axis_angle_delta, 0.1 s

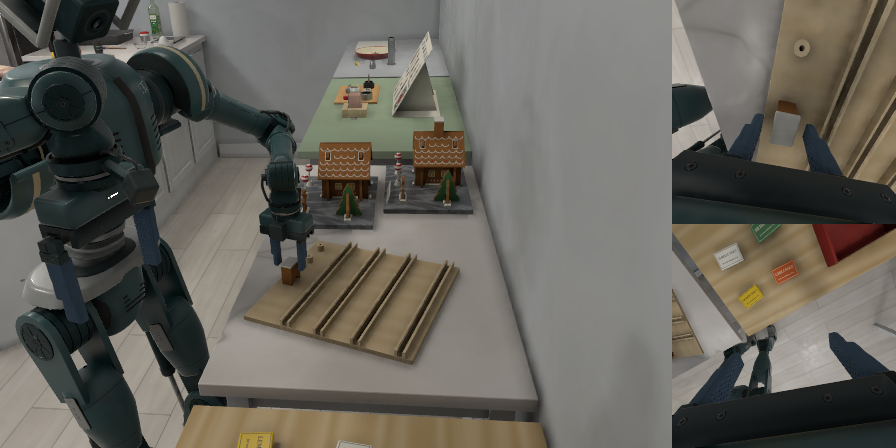R 401 -359 385, 0 0 -100, 0 -100 0, 110. L 306 216 62, 0 0 -100, 100 -6 0, 52. Base. Camera 842 -761 722, -35 82 -46, 93 38 -4

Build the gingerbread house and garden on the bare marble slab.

right position: 0.0 0.0 0.0
left position: 0.0 0.0 -1.0; rotation: 0.26 -0.92 0.29 0.1
base: 0.0 0.0 0.0
